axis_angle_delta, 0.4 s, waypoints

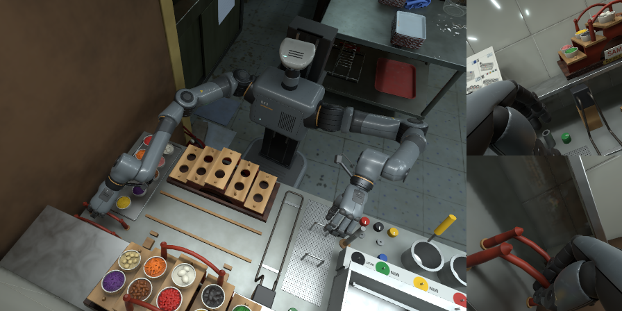R 846 -365 869, 19 -43 -88, 98 13 15, 0, tips 17 40 124, 24 52 125, 6 51 125, -13 40 66. L 552 346 1021, 44 -19 -88, -89 -21 -41, 36, tips 17 -20 124, 26 -73 125, 6 -73 125, -15 -73 121. Base. Camera 980 220 1869, -49 -25 -84, -49 87 3

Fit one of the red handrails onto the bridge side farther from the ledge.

right position: 0.0 0.0 2.5; thumb: 0.1 0.4 -0.2; index: 0.0 -0.3 -0.1; middle: 0.0 -0.4 -0.1; ring: 0.0 0.0 -0.4
left position: 0.0 0.0 0.0; gripper: 3.6; thumb: 0.0 0.0 0.0; index: 0.0 -0.1 0.0; middle: 0.0 0.0 0.0; ring: 0.0 0.0 0.0
